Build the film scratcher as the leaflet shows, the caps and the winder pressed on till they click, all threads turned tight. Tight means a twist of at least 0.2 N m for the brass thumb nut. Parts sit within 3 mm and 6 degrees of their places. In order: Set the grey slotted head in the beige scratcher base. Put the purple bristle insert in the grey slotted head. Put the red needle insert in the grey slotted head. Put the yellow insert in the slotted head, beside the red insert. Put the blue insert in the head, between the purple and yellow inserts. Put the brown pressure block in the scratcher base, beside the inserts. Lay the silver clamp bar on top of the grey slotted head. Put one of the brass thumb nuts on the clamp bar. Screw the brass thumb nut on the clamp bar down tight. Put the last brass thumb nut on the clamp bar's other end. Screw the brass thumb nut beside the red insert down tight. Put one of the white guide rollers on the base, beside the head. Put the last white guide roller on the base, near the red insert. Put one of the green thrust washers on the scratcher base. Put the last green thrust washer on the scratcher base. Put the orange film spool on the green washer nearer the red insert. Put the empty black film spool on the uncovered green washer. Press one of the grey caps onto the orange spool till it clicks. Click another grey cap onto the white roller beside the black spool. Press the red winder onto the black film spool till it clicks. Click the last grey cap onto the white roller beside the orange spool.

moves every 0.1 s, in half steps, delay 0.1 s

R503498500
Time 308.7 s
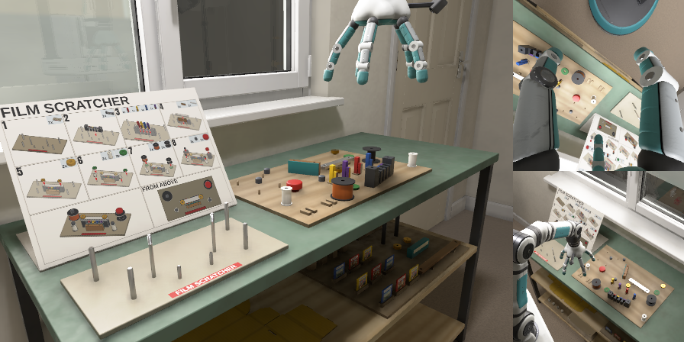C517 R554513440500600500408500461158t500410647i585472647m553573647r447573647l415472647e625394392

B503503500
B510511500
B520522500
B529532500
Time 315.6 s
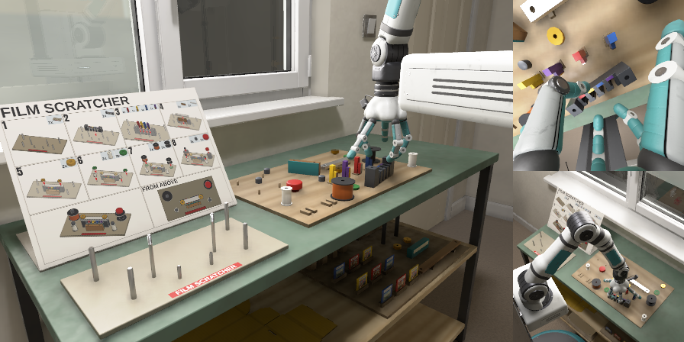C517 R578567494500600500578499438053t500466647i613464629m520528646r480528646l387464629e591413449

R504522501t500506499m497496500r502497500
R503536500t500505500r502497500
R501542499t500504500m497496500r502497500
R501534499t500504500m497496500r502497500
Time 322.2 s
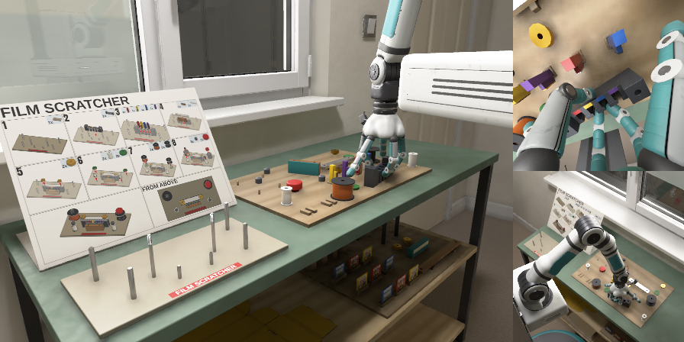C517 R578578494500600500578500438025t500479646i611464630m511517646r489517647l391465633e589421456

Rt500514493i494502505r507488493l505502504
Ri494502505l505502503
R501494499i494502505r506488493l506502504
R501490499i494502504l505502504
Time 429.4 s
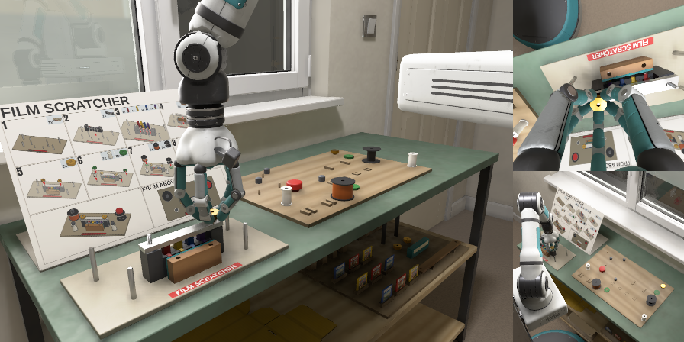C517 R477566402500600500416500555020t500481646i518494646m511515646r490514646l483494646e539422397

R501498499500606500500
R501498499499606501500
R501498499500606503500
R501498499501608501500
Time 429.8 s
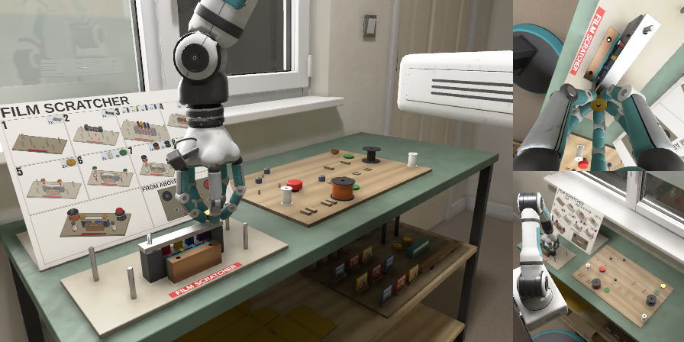C517 R477566402500600500481500598020t500481646i518494646m511515646r489515646l482495646e539422397

R501498499500608500500
R501498499500606500500
R500498500500606500500
R500498500500606500500
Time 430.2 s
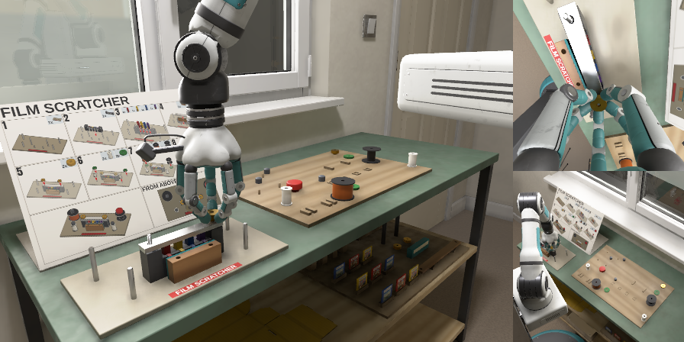C517 R477566402501600500558500582020t500482645i518494646m511515646r490515646l482495646e539422397

R501498499501606501500r509483489
R501498499501594501500
R500498500499554501500
R500498500499518501500
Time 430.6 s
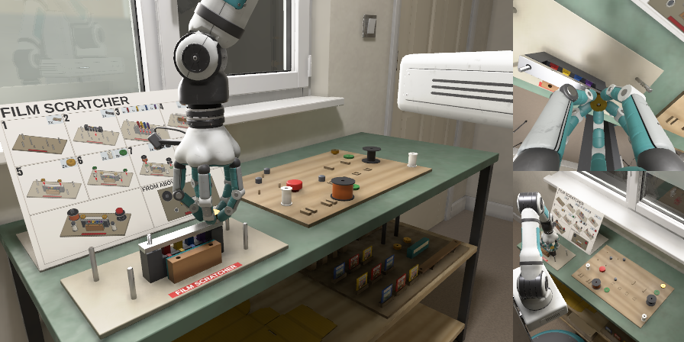C517 R477566402500600500598499519020t500482645i518494646m511515646r489514646l483495646e539422396

hold
hold
R500498500500496500500t500508496i488505494m493489494r507489494l513504494
Rt500502499i497501499m498497499r502497499l503501499
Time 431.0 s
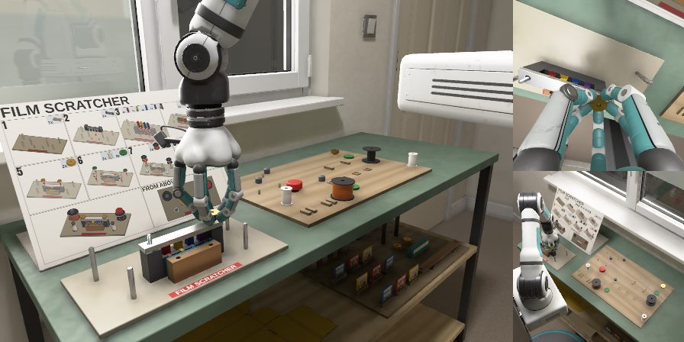C517 R477566402500600500599500511020t500482645i518494646m511515646r489514646l483495646e539422397

R500498500501494501500t500499500i501500500m501500500r499500500l499500500
R501498499501492501500
R501498499500490500500t500499499i501499499m501500499r500500499l500500499
R501498501500482500500r500500499l499500499
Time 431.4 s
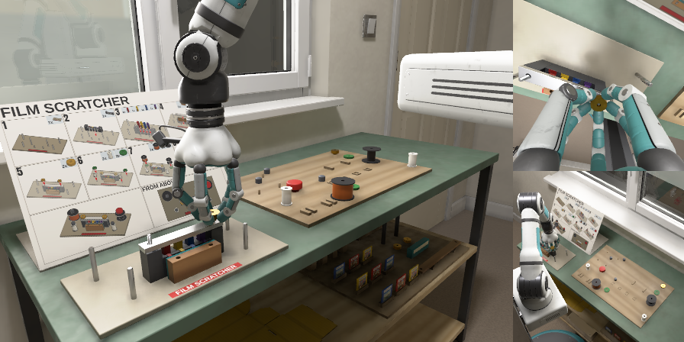C517 R477566402500600500599500515024t500480646i520494647m511517647r488516647l481494647e539422396

R501496501500450500500t500496500i503498499m502502499r498503499l497499499
R503494500500416500500t500494501i505498501m504505500r496506500l493497500
R503494500499400501500m505505500r496507500
R503496500500396500500m503503501r497504501l496498501
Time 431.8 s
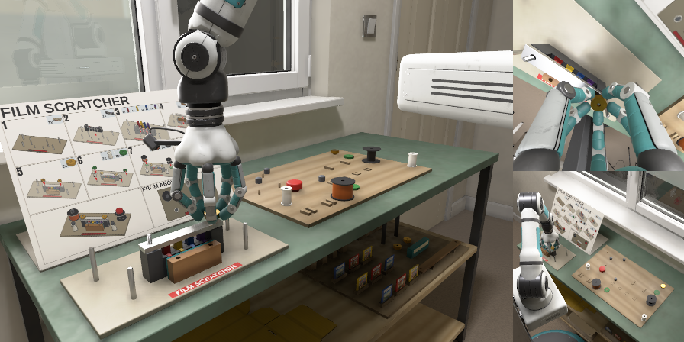C517 R477566402500600500587500549030t500476646i522492646m513519646r486518646l478493646e539422397

R503496500500398500500i502500500m501501500r499501500
R501498499500398500500i501500500
R503498500500398500500
R503498500500398500500
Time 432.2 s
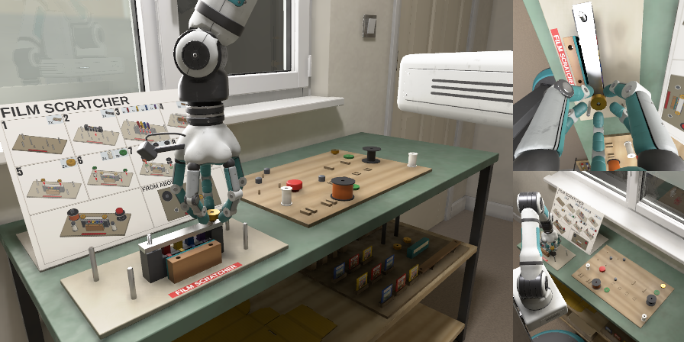C517 R477565402500600500528500596038t500474646i525492647m516522647r484522647l474491647e539421396

R503498500500398500500t500499500
R503498500500396500500
R501498499500396500500
R500498500500398500500
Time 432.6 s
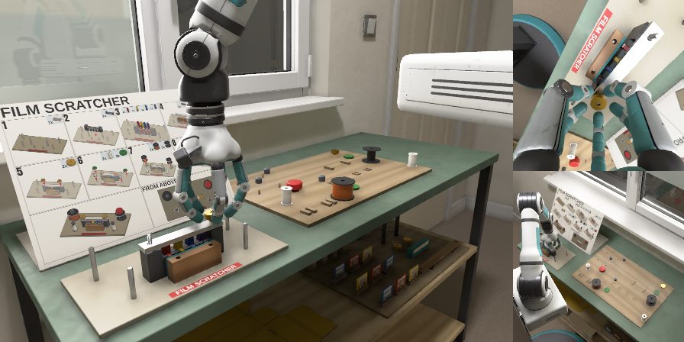C517 R477565402500600500453500588038t500473646i525492647m516522646r484522646l474491647e539421396

R501498501500398500500
R503498500500398500500
R503498500500398500500
R501498499500398500500
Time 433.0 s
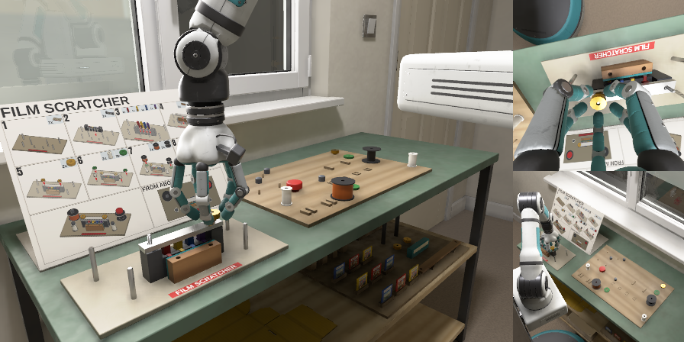C517 R477565402500600500405500530038t500473646i525492647m516522646r484522646l474491647e539421397

R501498499500398500500
R503498500500398500500
R503498500500398500500
R503498500500398500500
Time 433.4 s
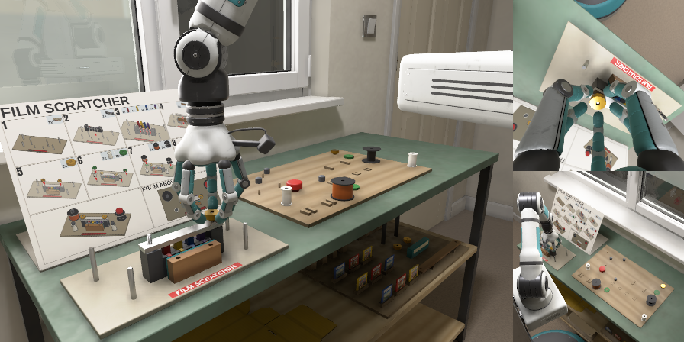C517 R477565402500600500411500455038t500473646i525492647m516522646r484522646l474491647e539421397

R503498500500398500500
R503498500500396500500
R501498499500396500500
R501498499500398500500
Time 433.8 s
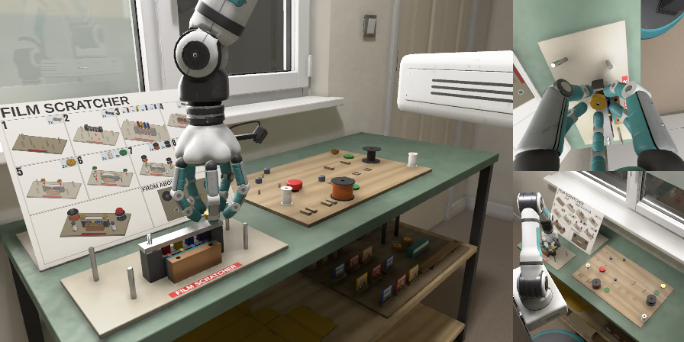C517 R477565402500600500467500405038t500473646i525492647m516522646r484522646l474491647e539421397

R503498500501398501500
R503498500501398501500
R503498500500398500500
R501498501500398500500
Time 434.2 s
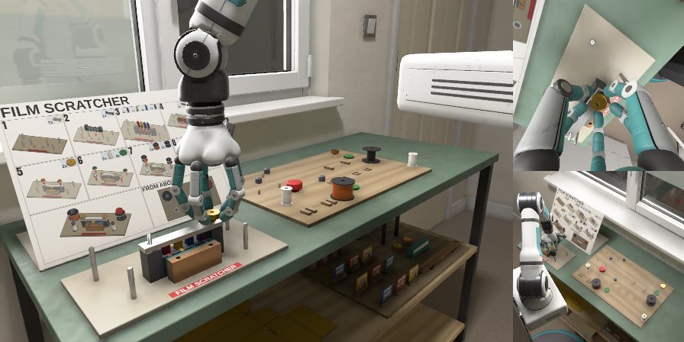C517 R477565402500600500543500409038t500473646i525492647m516522646r484522646l474491647e539421396

R501498501500398500500
R503498500500408500500
R501498499500444500500
hold
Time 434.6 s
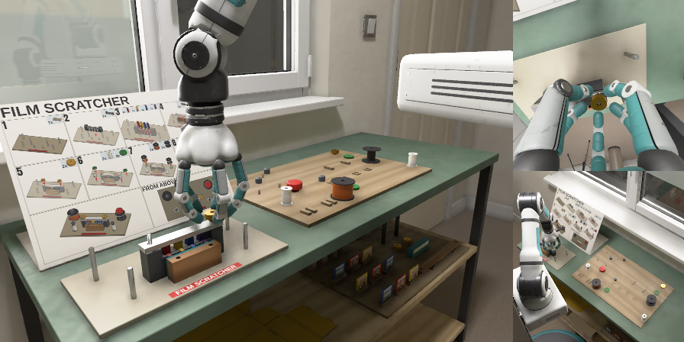C517 R477565402500600500593500462038t500473646i525492647m516522646r484522646l474491647e539422397

R503498500
hold
hold
Rl501500500
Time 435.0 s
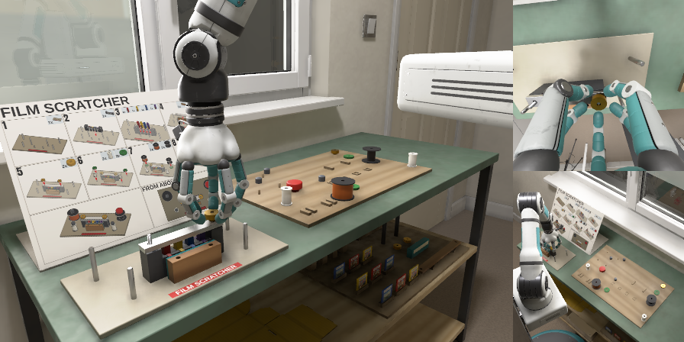C517 R477565402500600500595500470038t500473646i525492647m516522646r484522646l474491647e539422397

Rt500503500i497501500m498497500r502497500l504502500
R501498499500504500500t500504500i495501500m497496500r503496500l505502500
Rl505502499
R503498500500506500500t500504501i495502500m497496500r503496500l506502500
R503498500500510500500t500504500i495502500m497496500r503496500l505502500
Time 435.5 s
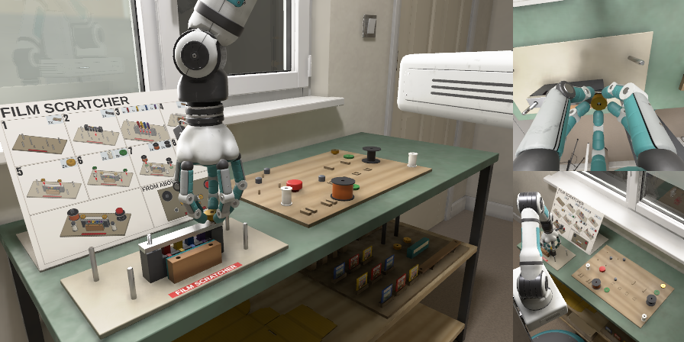C517 R477565402500600500595500468030t500477646i521493647m513518646r486519646l479493647e539422397

R503498500499518501500t500505500i495502500m497496500r503496500l505501500
R503498500499550501500t500505500i499500500m500499500r503496500l501500500
R503498500500584500500t500503500m500500499r500500499l500500499
R501498499500600500500t500504498i492504496m495494496r504494496l509503496
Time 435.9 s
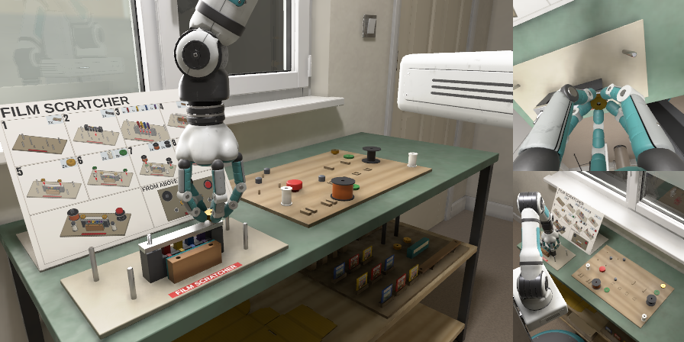C517 R477565402500600500582500442024t500481647i519493648m513516647r488516648l481494648e539421397

R501500499500602500500t500509494i484506491m490487492r508488492l517505491
R503498500500602500500t500513492i478509487m486482488r512482488l522506488
R503498500500602500500m487484489r511483489l520506488
R501498499500602500500i480509488
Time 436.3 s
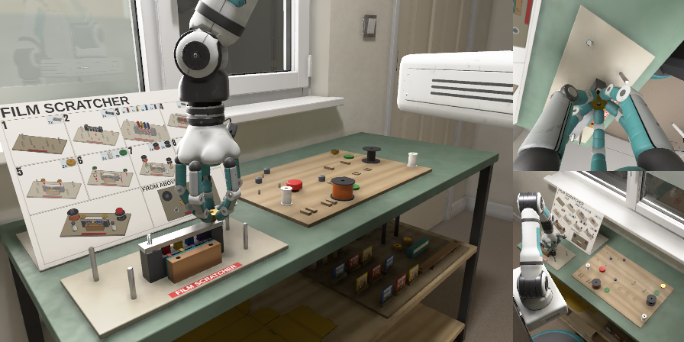C517 R477565402500600500519500402021t500482646i517493647m511515646r490515646l483494647e539421397

R501498499500602500500l519507488
R501498499500602500500i481509488
R501498499500604500500
R501498499500604500500
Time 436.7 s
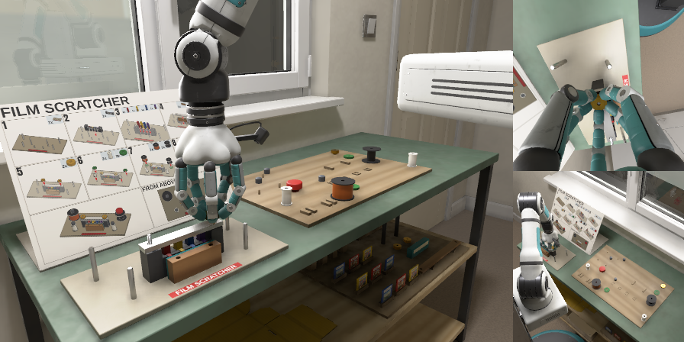C517 R477565402500600500445500416021t500482646i517493647m511515646r490515646l483494647e539422397

R501498499500602500500
R501498499500602500500
R501498499500602500500
R501498499500602500500
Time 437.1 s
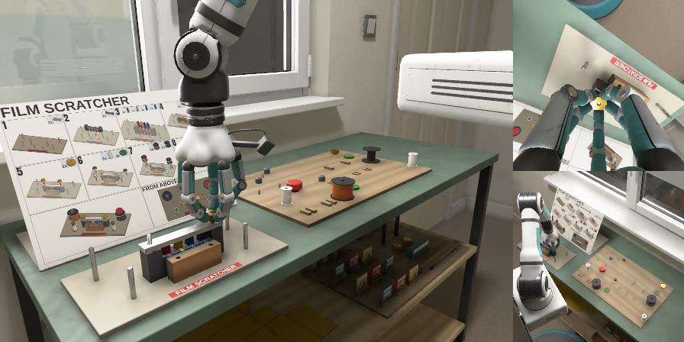C517 R477565402500600500402500478021t500482646i517493647m511515646r490515646l483494647e539422397

R501498499500602500500
R501498499500604500500i481510488m489484489r510483489l519508488
R501498499500604500500
R501498499501604501500
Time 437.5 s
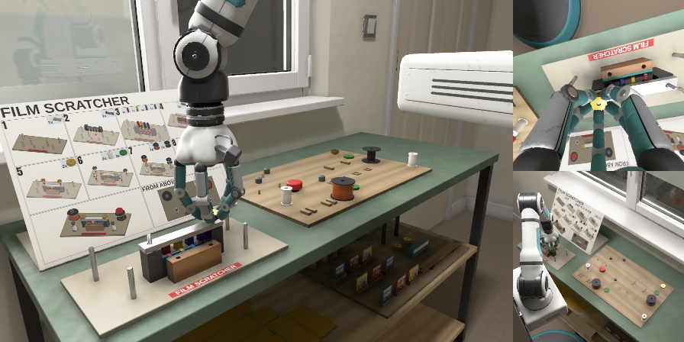C517 R477565402501600500415501553021t500482646i517493647m511515646r489515646l483494647e539422397

R501498499501604501500
R500498500500606500500
R500498500500608500500
R500498500500608500500
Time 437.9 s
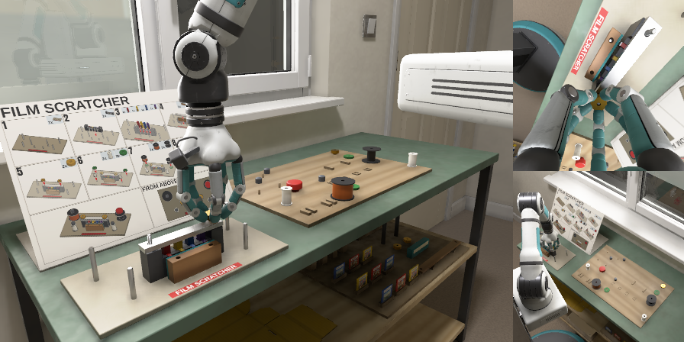C517 R477565402501600500478500598021t500482646i517494647m511515646r489515646l483494647e539422397

R500498500500608503500
R501498499500608503500
R503498500500606500500
R501498501500606500500
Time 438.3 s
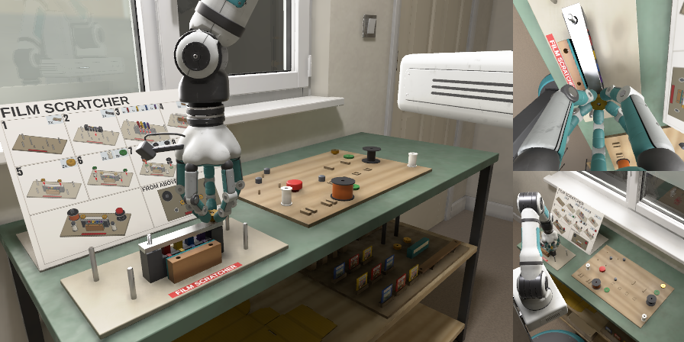C517 R477566402500600500555500583021t500482646i517494647m511515646r489515646l483494647e539422397

R503498500500606500500t500512493i481510488m490483489r510483489l519509488
R503498500500604500500
R503498500500580500500
R503498500500538500500
